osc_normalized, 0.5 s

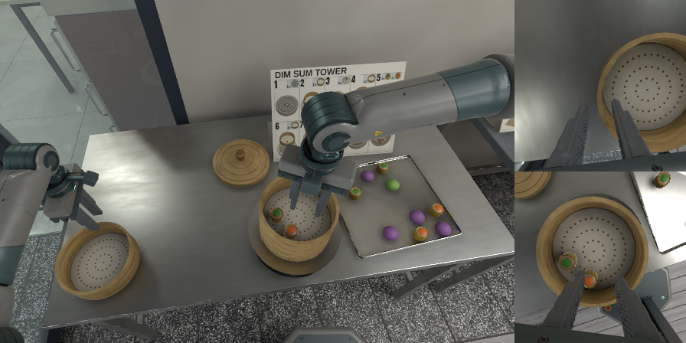R 422 154 237, 0 0 -100, -35 -94 0, 44. L 464 701 96, 0 0 -100, -99 -16 0, 34. Base. Camera 122 256 802, 57 1 -82, 0 -100 -1

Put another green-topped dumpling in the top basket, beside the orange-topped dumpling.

[0.409, -0.551, -0.060, -0.001, -0.001, 0.114, 0.31, 0.001, -0.002, 0.001, 0.000, 0.000, 0.000, 0.47, 0.000, 0.000, 0.000]
